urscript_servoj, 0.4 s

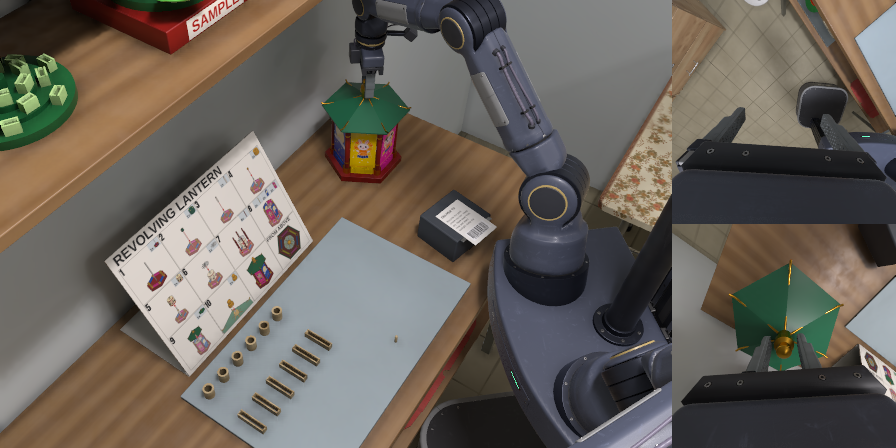R joints 35 30 -36 67 9 69 -63, 320 -661 232, 0 0 -100, 5 100 0, 36. L joints 13 4 -9 87 -18 82 -20, 373 427 374, 0 0 -100, 0 -100 0, 110. Torso joints 577. Base. Camera 603 616 1257, -11 -64 -76, -99 15 1
servoj([0.6122, 0.5284, -0.6238, 1.1761, 0.1606, 1.1964, -1.1060]) # right
rq_move(171) # right
servoj([0.2237, 0.0650, -0.1535, 1.5256, -0.3180, 1.4273, -0.3502]) # left
rq_move(0) # left
set_torso([0.577])
set_base([0.000, 0.000, 0.0000])

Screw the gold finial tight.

servoj([0.6960, 0.5092, -0.4842, 1.1623, 0.0782, 1.2033, -1.8836]) # right
servoj([0.2239, 0.0649, -0.1537, 1.5263, -0.3181, 1.4264, -0.3502]) # left
set_base([0.000, 0.000, 0.0003])
